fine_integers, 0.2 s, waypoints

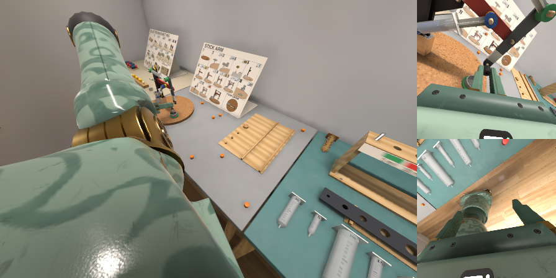R 346 -222 254, 0 0 -100, 0 -100 0, 110. L 227 695 86, 95 25 -19, 31 -85 43, 15. Base. Head 66 46. Camera 159 74 459, 28 64 -72, 91 -41 0
34600,-22222,25385,-31415,-13,59,11000,22719,69547,8568,21842,8089,19181,1476,0,0,0,11512,7999

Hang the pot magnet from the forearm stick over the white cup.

34622,-22222,25378,-31414,-14,67,11000,23164,69721,8644,21847,8092,19181,35,-6,-22,3,11507,8002
